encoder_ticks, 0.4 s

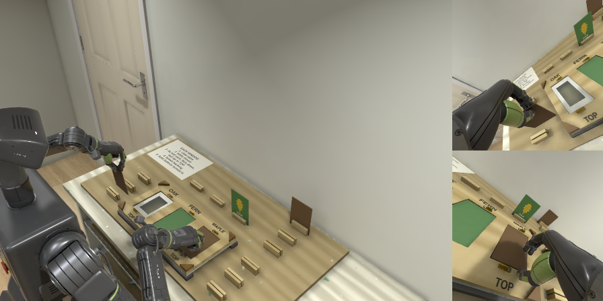R joints 18 26 -46 131 -12 -93 55, 426 -118 920, 26 -3 -97, 96 -10 26, 38, tips 16 19 124, 24 73 125, 7 72 125, -10 41 64, -21 38 58. L joints 27 67 -18 139 48 -87 50, 408 282 1048, 12 2 -99, -99 1 -12, 0, tips 15 -38 124, 24 -52 125, 6 -52 125, -10 -42 56, -22 -42 51. Torso joints 467. Base. Camera -119 -916 1977, 55 61 -57, 74 -67 -2
2251,2347,1525,3535,1916,988,2670,38,16,19,124,24,73,125,7,72,125,-10,41,64,-21,38,58,2358,2806,1848,3635,2597,1057,2615,0,15,-38,124,24,-52,125,6,-52,125,-10,-42,56,-22,-42,51,467,0,0,2048

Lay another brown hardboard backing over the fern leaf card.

2272,2331,1545,3555,1965,919,2642,36,15,21,124,23,72,125,7,72,125,-10,41,66,-21,39,60,2451,2620,1676,3660,2347,968,2650,0,16,-49,121,22,-48,123,6,-47,122,-11,-42,57,-22,-42,51,467,0,0,2048
